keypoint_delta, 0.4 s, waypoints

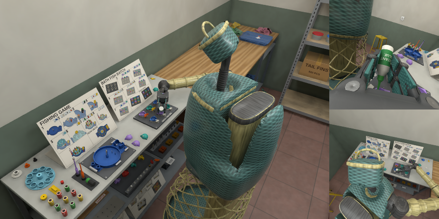R 11 1044 1357, -6 18 -98, -100 1 6, 29. Camera 1137, 2 61 79, 100 -3 0

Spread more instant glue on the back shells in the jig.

R509503521474499501530499498
